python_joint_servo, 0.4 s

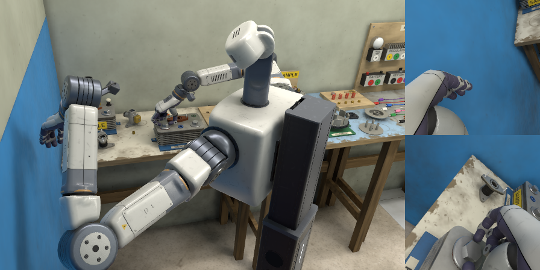R joints 91 59 -101 108 88 -41 -2, 543 -185 85, 2 3 -100, 64 77 4, 17, tips 17 24 106, 17 69 108, 7 43 68, -10 41 58, -22 41 53. L joints 25 81 27 127 92 -106 32, 366 389 339, 0 0 -100, -100 4 0, 96, tips 15 12 123, 21 -106 124, 4 -106 125, -13 -107 122, -28 -104 102. Torso joints 654. Base. Camera -361 863 879, 48 -71 -52, -82 -58 3
right.servo_j([1.582, 1.030, -1.763, 1.884, 1.542, -0.709, -0.029])
right.gripper.move(0.017)
right.move_thumb(0.017, 0.024, 0.106)
right.move_index(0.017, 0.069, 0.108)
right.move_middle(0.007, 0.043, 0.068)
right.move_ring(-0.010, 0.041, 0.058)
right.move_little(-0.022, 0.041, 0.053)
left.servo_j([0.430, 1.406, 0.467, 2.211, 1.612, -1.849, 0.562])
left.gripper.move(0.096)
left.move_thumb(0.015, 0.012, 0.123)
left.move_index(0.021, -0.106, 0.124)
left.move_middle(0.004, -0.106, 0.125)
left.move_ring(-0.013, -0.107, 0.122)
left.move_little(-0.028, -0.104, 0.102)
torso.move(0.654)
base.move(0.000, 0.000, 0.000)

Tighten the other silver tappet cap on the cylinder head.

right.servo_j([1.590, 1.005, -1.758, 1.837, 1.572, -0.756, -0.061])
right.move_thumb(0.018, 0.025, 0.106)
right.move_index(0.017, 0.070, 0.108)
right.move_middle(0.007, 0.044, 0.073)
right.move_ring(-0.010, 0.040, 0.064)
right.move_little(-0.022, 0.040, 0.058)
left.servo_j([0.430, 1.408, 0.465, 2.211, 1.613, -1.846, 0.563])
